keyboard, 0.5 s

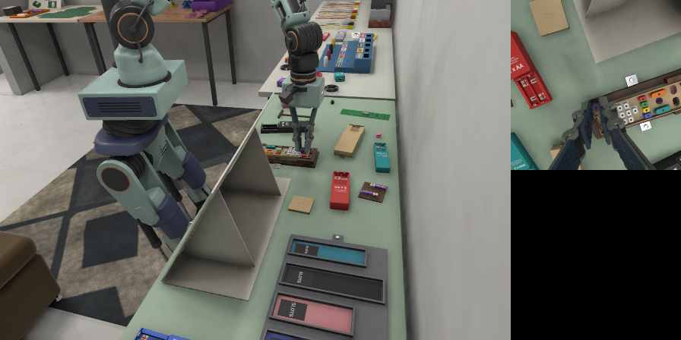R 99 507 863, 0 100 -1, -93 1 36, 12. Base. Camera 588, -3 56 83, 100 6 0

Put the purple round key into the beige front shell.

> a82 f6 w65 q4 x3
